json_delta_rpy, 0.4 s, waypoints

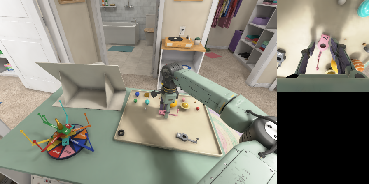R 718 -187 25, 0 0 -100, 100 0 0, 48. Base. Camera 242 -6 532, 79 -6 -61, -7 -100 0

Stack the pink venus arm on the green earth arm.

{"arm": {"position": {"x": 0.0, "y": 0.0, "z": 1.0}, "grip": 0.23}, "base": {"forward": -0.1, "left": -0.2, "turn_left": 0.0}}
